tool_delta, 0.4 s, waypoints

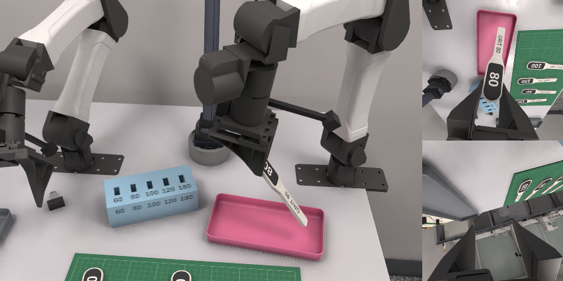R -342 580 534, 8 60 -79, 99 -11 1, 75. L 88 517 567, -12 99 2, -31 -1 -95, 35. Camera 693, 0 63 77, 100 0 0

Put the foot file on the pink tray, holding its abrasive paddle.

L506500504500500500498
